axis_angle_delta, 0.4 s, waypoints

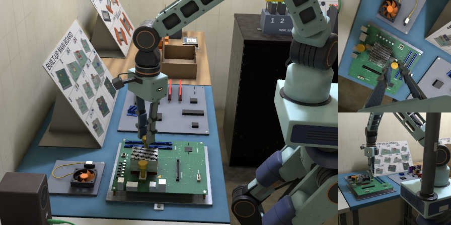R 481 189 98, 1 0 -100, 74 -68 0, 22. Base. Camera 344 1208 727, 7 -88 -48, -100 -9 3

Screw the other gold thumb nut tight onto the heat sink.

position: -0.3 0.5 -0.2; rotation: 0.02 0.02 -1.00 30.4; gripper: 3.7
base: 0.0 0.0 0.0
